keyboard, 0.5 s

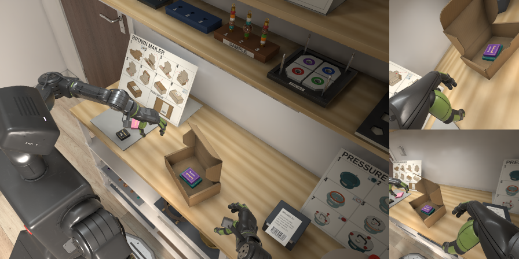R 96 894 412, -52 76 39, 60 0 80, 71, tips 15 4 124, 24 90 126, 6 90 125, -10 41 66, -22 39 59. L -176 973 829, 0 100 0, -97 0 -23, 58, tips 15 -10 124, 24 -84 126, 6 -83 125, -10 -41 65, -21 -39 60. Base. Camera 1876, 0 75 66, 100 0 0

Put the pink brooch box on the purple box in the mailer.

L> a74 f16 w82 e10 z11 thumb 0 5 0 index 0 -4 0 middle 0 -5 0
